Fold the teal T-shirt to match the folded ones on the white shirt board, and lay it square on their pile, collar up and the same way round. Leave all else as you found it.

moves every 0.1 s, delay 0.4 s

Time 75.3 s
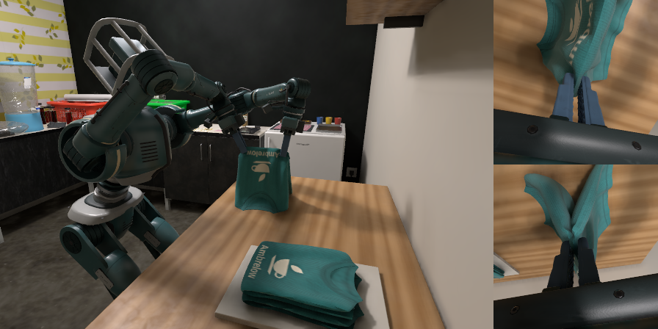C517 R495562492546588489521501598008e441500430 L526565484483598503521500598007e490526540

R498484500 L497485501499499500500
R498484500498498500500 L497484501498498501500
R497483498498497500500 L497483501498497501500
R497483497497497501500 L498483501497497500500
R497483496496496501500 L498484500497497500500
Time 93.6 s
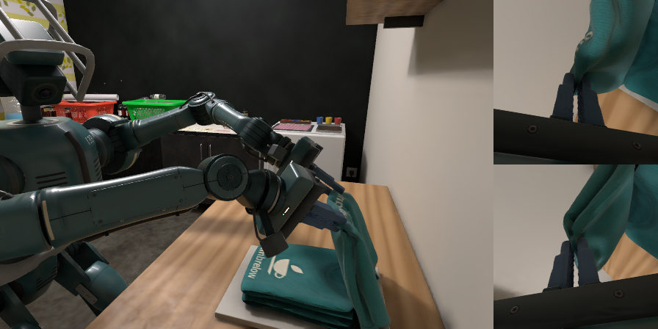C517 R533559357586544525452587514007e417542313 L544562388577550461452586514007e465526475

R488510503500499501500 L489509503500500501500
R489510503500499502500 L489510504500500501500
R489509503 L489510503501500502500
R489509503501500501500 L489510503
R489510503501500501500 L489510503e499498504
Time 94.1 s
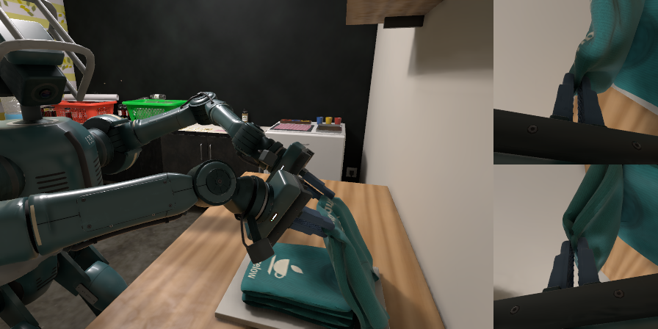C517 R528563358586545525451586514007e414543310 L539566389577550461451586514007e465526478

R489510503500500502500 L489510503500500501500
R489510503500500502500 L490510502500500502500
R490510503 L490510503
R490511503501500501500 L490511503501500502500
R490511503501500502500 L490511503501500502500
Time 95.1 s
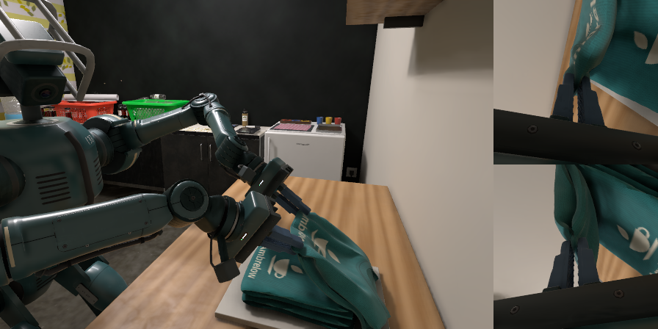C517 R517573361583549526446583515007e409547304 L527576392574555461446583515007e465528483

R490512503500500502500 L490512503501500503500
R489511503501500503500 L490511503
R489510503501499503500 L489510503500500502500
R489509503500499503500 L489510503501500503500
R489509504500500502500 L489509503501500503500
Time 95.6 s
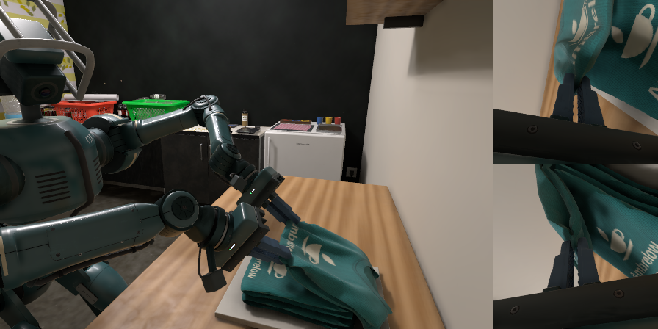C517 R512580363582552526444581516007e408548303 L522583394572558462444581516007e465529485

R489509503501500502500 L489509503501500502500
R490508503501500503500 L490507503500500502500
R492506502 L493505503500500502500
R494504502 L495504502
R497502501500500501500 L497503501501500501500
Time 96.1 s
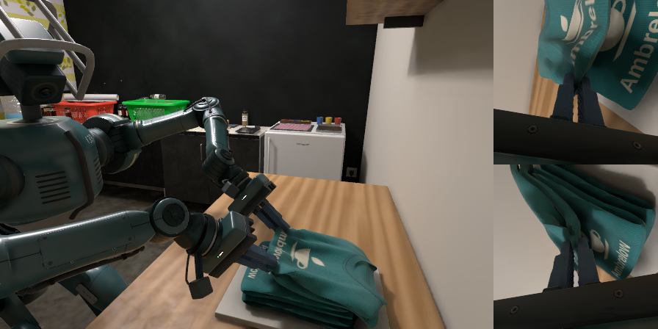C517 R506585364579555527440579516007e406550301 L517588395570561463440578517007e465531486

hold
hold
hold
hold
hold
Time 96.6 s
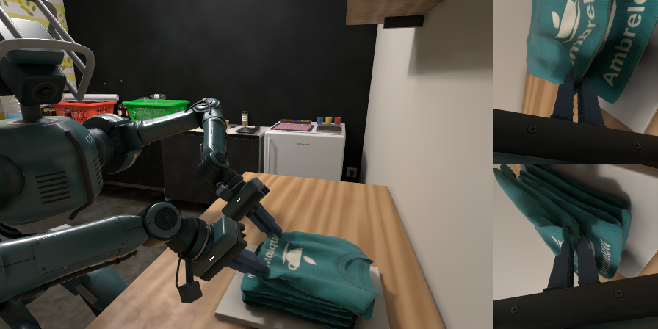C517 R503587365578557527438577517007e405551301 L514590396568563463438577517007e465531487

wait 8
R499501500 L499500500
R498501501 L497501500
R496501501 L496501501
R495501501501500500500 L495502501500500501500
R494502502501500501500 L495502501
R494503502 L494503502
R495502502 L494503502500500501500e498496502
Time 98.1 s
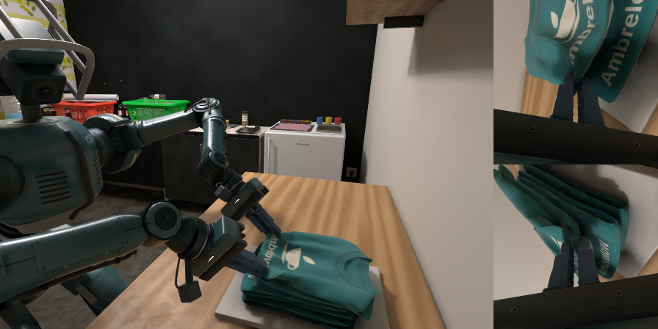C517 R503588365578557527438577517007e405551301 L513590396568563463438577517007e465531487

R495502502e499498499 L495502502e498496501
R496501502 L496501501
R498501501501500501500 L497501501
R499501500
hold
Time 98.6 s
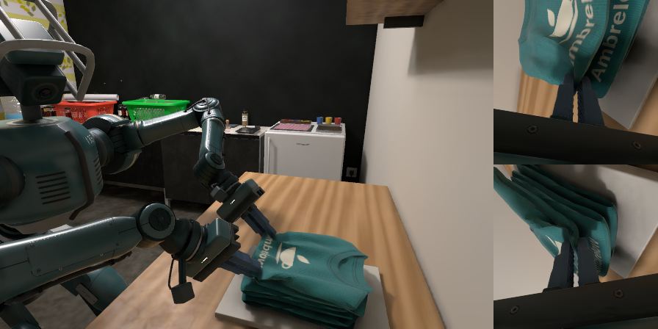C517 R500589366577557527437576517007e403552300 L510592397567564463437576517007e465531488

hold
hold
R500500500500500500497 L501499499500501501497
R501499500499500500507 L501498499500501500507
R502497500 L502497500500500500500
R503497499500500500516 L502497500500500500516
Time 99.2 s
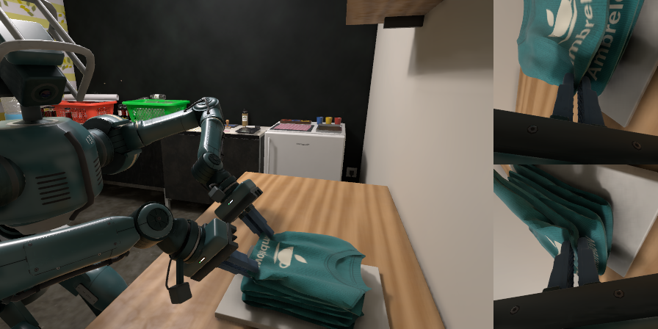C517 R499589367577558528437575518007e403551300 L509592398567564463437576517007e465531488

R503496499 L503496499
R503495499500500500514 L503496499500500500514
R503495499 L504496499
R504495499500500500512 L504495499500500500511
R504496499 L503495498
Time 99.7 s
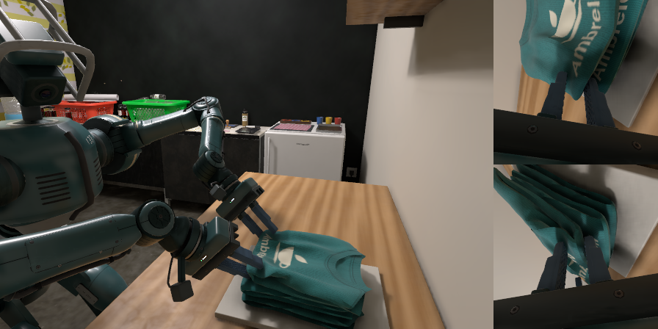C517 R500588366577558527437575518025e404550300 L510591397567564463437576518026e464530488

R503496499500500500505 L503496499500500500505
R502498499
R501498500 L502498500
hold
hold
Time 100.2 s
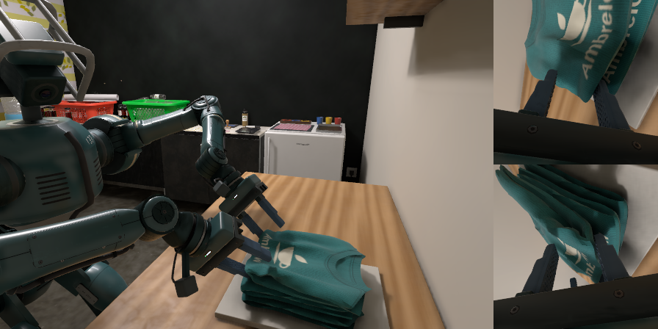C517 R502585366577558527437575518051e404549300 L512588397567565463437575518050e464529488

hold
R498500500499500499500 L497500501
R496500501 L495500501
R492500502500500498500 L492499502500500499500
R490499503500500498500 L491499503500500498500
R488499504500500498500 L489499504500500498500
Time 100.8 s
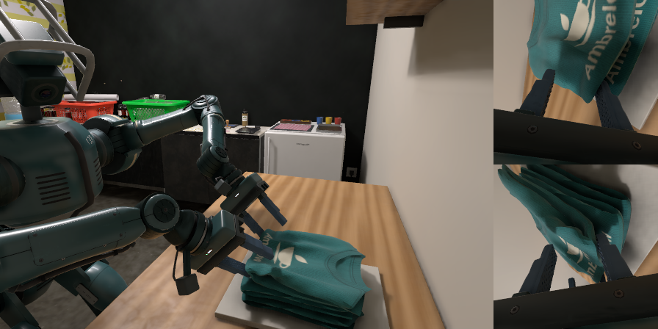C517 R502585366577558527437575518051e404549300 L512588397567564463437576518050e464529488

R488498504 L488499504499500498500
R487498503499500499500 L486499504499500498500
R486498504499500499500 L486499504
R486497504500500499500 L486497504500500499500
R487496504500500499500 L487496504e497494502
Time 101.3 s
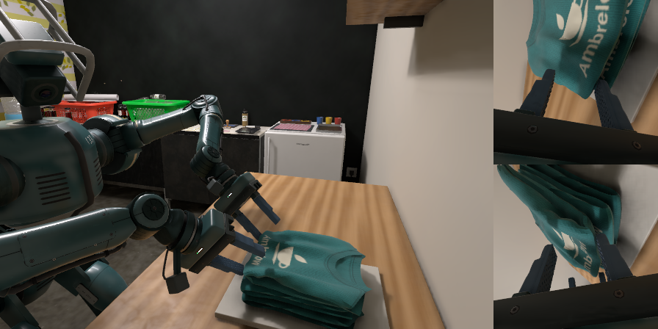C517 R497584367579556527439578517051e402550299 L508587398568563463439577518050e464529490

R488495504 L488495504
R490494503500500501500 L490494503501500501500
R491491502500500502500 L490492503501500502500
R491489503501500502500e497488499 L491489502501500503500
R492487503501500503500e498486500 L491487502501500503500
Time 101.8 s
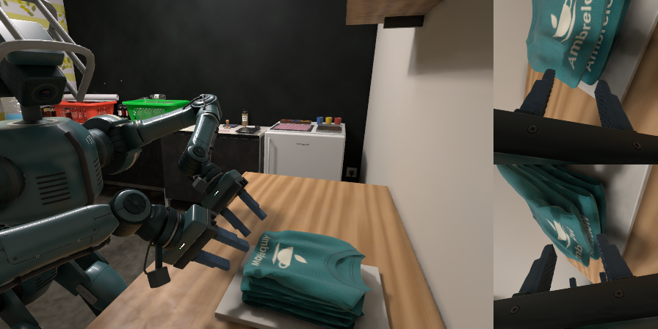C517 R490583369580554526441579516051e399551297 L500586400570561462441579517050e463527493

R493487502501500504500e498488500 L492487502501500503500
R494488502501500504500 L495488502501499503500
R496487501501500503500 L496487501501499504500
R497487501501500503500 L497487501501500504500
R498487501501500504500 L497487501501500503500
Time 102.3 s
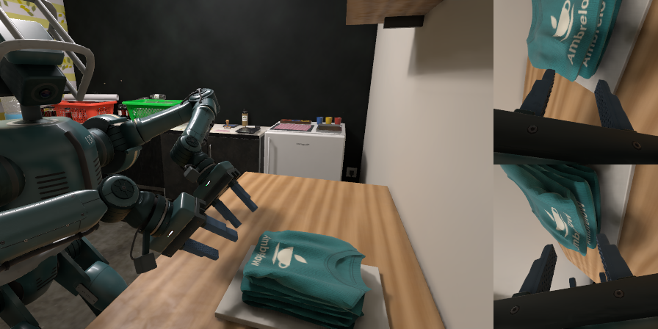C517 R485577371578557527438576517051e397545296 L495580402567564463437576518050e460523494

R498487501501500504500 L498487501501500503500
R498487500501500504500 L498487500501500504500
R498487500501500503500 L498488501501500504500e495491501
R499488501500500503500 L498488500501500503500
R500491500500500502500 L499491500501500502500
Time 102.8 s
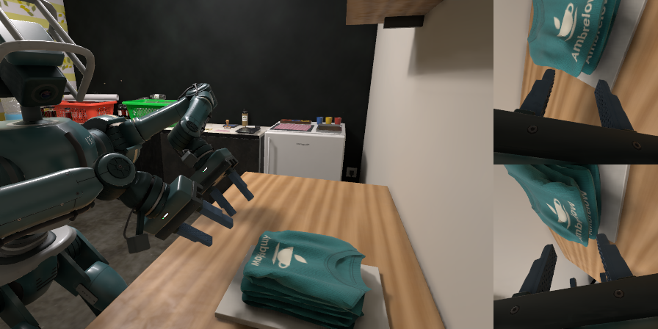C517 R483571371574562528433572519051e397541297 L493573402563569465433571519050e458519495

R500494500501500502500 L500494500500500502500
L500497500
hold
R500500500
hold
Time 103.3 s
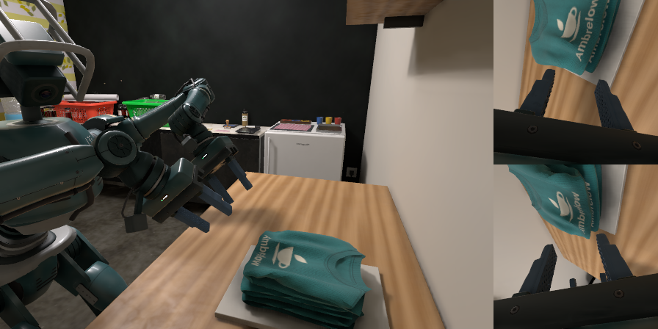C517 R483565372570565529429568520051e397538298 L493568402559573466429567520050e456516496

R500500499 L501500501
R502500495502500500500 L504500504498500502500
R504501490505501501500 L508501507495500504500
R505501486507501502500 L511501509492500505500
R506502484509501502500 L513501510491500505500
R507503483510502502500 L515501510490500506500
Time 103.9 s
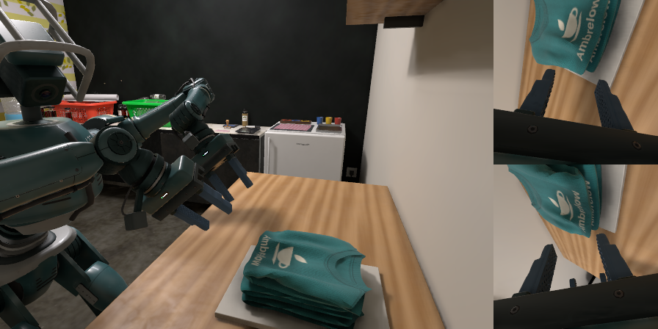C517 R483564371570565530429567521051e397538297 L493567403558574465428566519050e456517497

R508504482510502502500 L516502510490501507500
R509504481511502502500 L517503511489501507500
R509504481511502502500 L518504511488500507500
R511505481512502502500 L519505510487500508500
R512506481513502502500 L519505509487501508500
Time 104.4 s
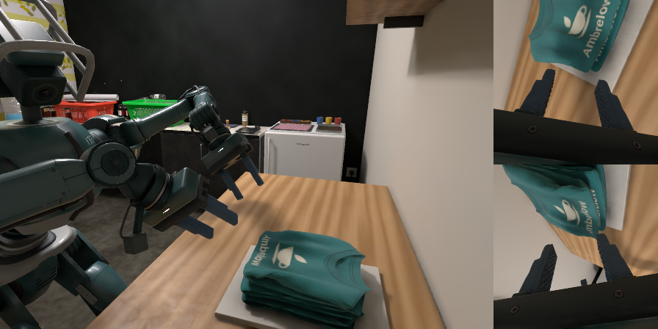C517 R486565362569562538427560533051e392543294 L500568408550573453421560509050e456524507

R513507481513502502500 L520505508487501508500
R513507483513502502500 L520505506486500509500
R514507485513502503500 L520506504486500509500e501516505
R515508486513502503500 L520506503486500508500
R516508487513502502500 L520507502486500508500
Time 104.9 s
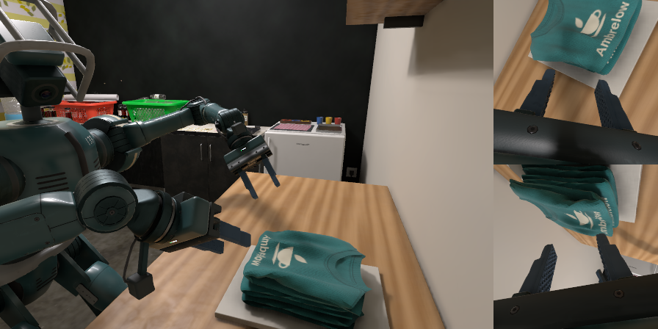C517 R492568352568555549426548548051e388550292 L510571413539567437413549497050e455535515

R516510488513502502500 L520508502486500509500
R517511488513502503500 L520508501487501509500
R516511488513502503500 L520509500487501508500
R516511489512502502500 L520511500487500507500
R516512490511502502500 L519511500488500507500
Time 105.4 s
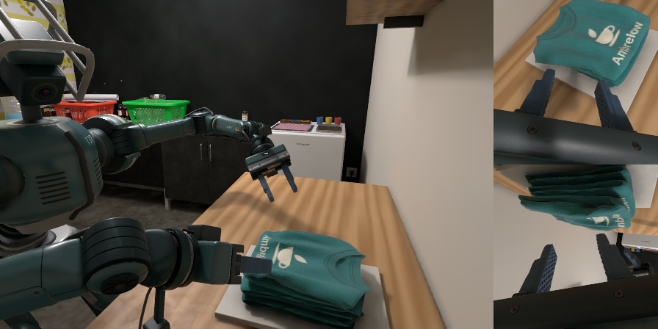C517 R500572345567544559426532560051e391558293 L521574415530554421406532486050e456546516

R516512491511502502500 L518511499488500507500
R515512492511502502500 L517511498489500507500
R514511494510502502500 L515511498490500506500
R513510495508502502500 L514509497491500506500
R512509495507501501500 L513508497492500505500
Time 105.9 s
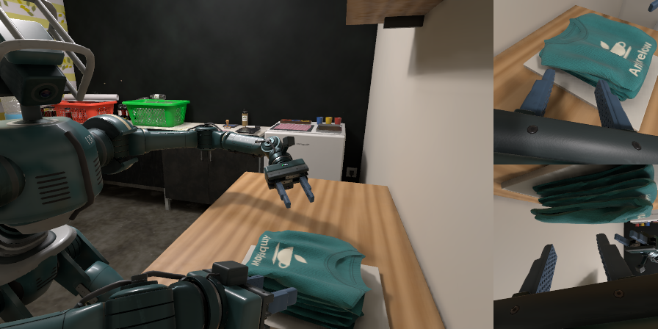C517 R508578339567534566427514567051e397566297 L531580415522538410403514482050e460559511

R510508496506501501500 L511507497493500504500
R506505498504501501500 L506505498
L502502499498500501500
hold
L500500500
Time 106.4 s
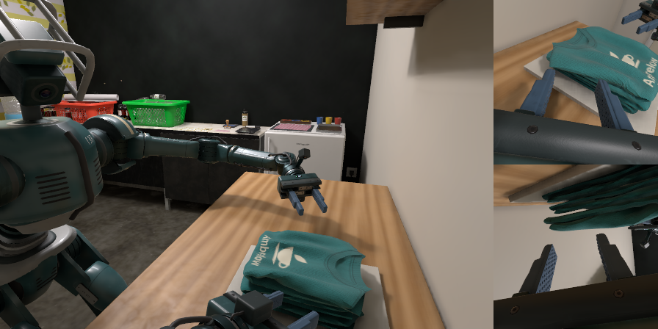C517 R515584336568525569429502570051e403572302 L538585413519526405402501481050e462567502

R501501500500500500487 L500500500500500500487
R503501501500501500500 L502501499500499500500
R505502502500502500479 L505503497500498500474
R507503502500503500500 L506505495501497500500
R509504502500503500485 L507506495501496500481
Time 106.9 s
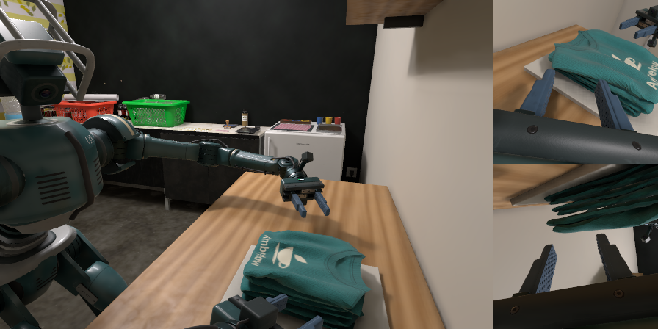C517 R516584336568525569429500570045e403572303 L539585413518524405402500481050e463568501

R511504503500504500500 L508505495500496500500
R512504503500504500485 L509506494499496500484
R512504503500504500500 L509506493500496500500
R512505503500504500500 L510507494500495500500
R512505503500505500500 L510507494500495500500
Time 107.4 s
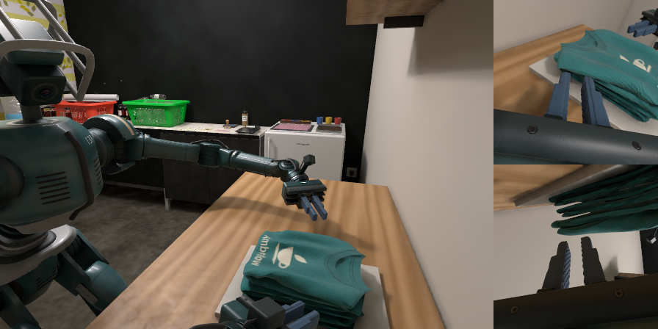C517 R520586337572524565433500574014e405573304 L542588411524525406403500476013e463569499

R512505503500505500500 L510507494500495500500
R512505503500504500500 L510507494500496500500
R512504502500504500500 L509507493500496500500
R511504503500504500500 L508506494500496500500
R509504502500504500500 L507505495500496500500
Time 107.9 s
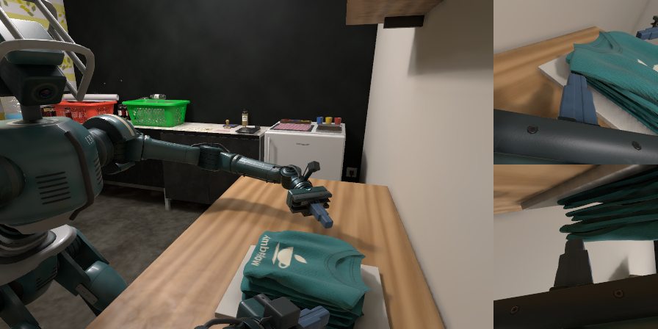C517 R526588339577524559439500579000e409574308 L547591408531525408405500468000e464571494

R508503502500503500500 L507505496500497500500
R507503502500503500500 L506504497500497500500
L503502498
hold
R500500500
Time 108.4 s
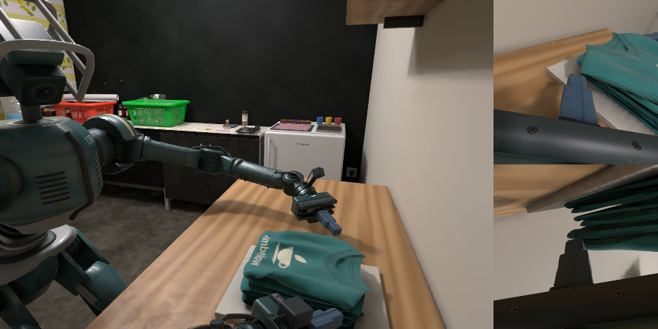C517 R532590340580524554444500583000e412574311 L551595405537525410408500462000e465572489

hold
L500500500
R501500502 L499500498
R501500504 L499500495
R502500505 L499500494
R502500505 L498500494
R501500505e503497500 L498500495
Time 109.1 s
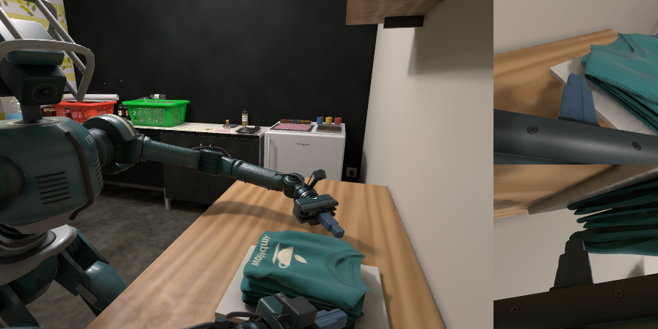C517 R533591340581524553445500584000e413575312 L552595404539525411408500460000e465572489

R501500505e501495499 L498500494
R501500504e501498500 L498499494
R501500504 L498500494
R502500505 L499500495
R502500505 L498500494
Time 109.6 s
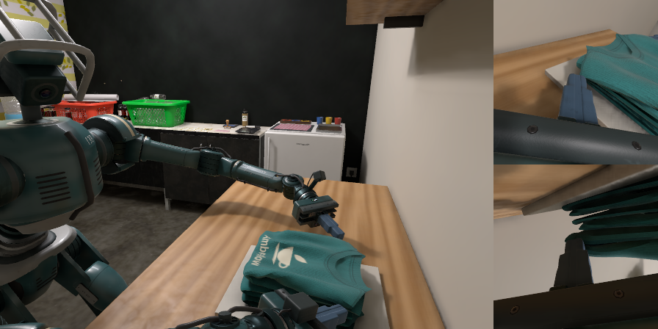C517 R534591343581524553445500584000e414573312 L551595401539525411408500460000e465573487

R501499505 L498500494
R501499505 L498500494
R502500505 L499500495
R502501506 L499500495
R501500505 L498500495
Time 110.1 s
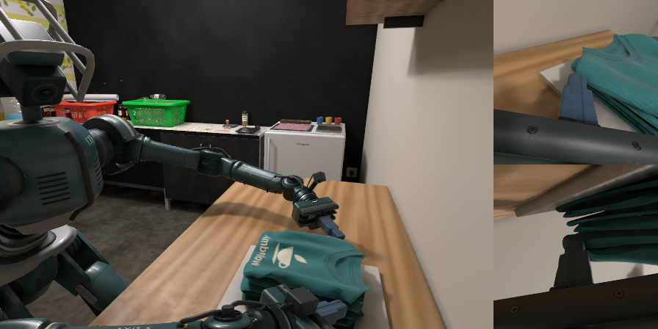C517 R534591345581524553445500584000e415573313 L550595398539525411408500460000e466573486

R501500505 L498500494
R501500505 L498500494
R501500504 L499500496
hold
hold
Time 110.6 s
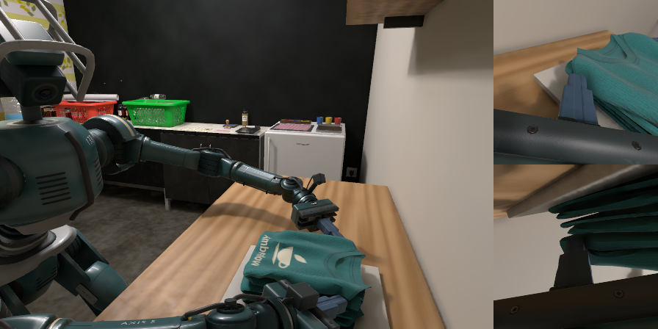C517 R535590348581524553445500584000e416573314 L549595395539525411408500460000e466573485

hold
R499500497 L501500503
R499500494 L502500506
R498501492 L503500509
R497501491 L503500510
R497500490 L503500512
